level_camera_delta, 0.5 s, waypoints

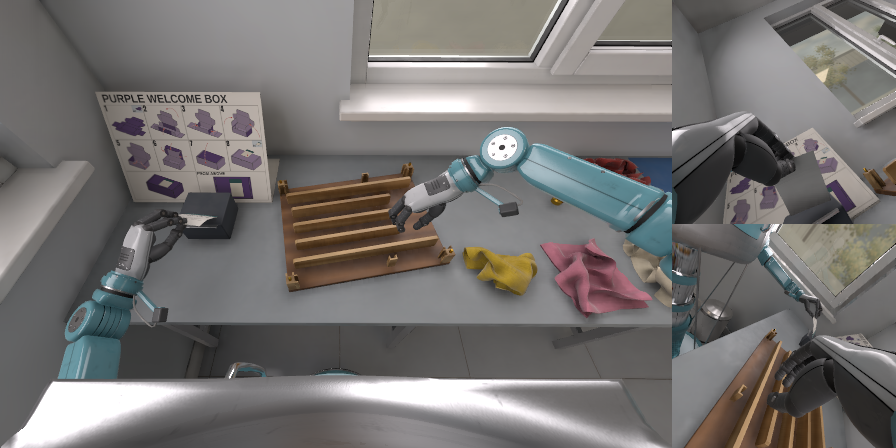R 161 489 324, -11 99 -1, -99 -11 -10, 20, tips 15 29 124, 21 64 125, 4 64 125. L -337 485 325, 34 44 83, 0 88 -47, 0, tips 15 -43 122, 19 -51 125, 4 -54 124. Base. Head 0 56. Camera 1427, 0 83 56, 100 0 0

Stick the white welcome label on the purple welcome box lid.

R503500498500500500501t500500500i500501500m500500500 L611471476495504500501t505474486i500522488m500508496 B500500500
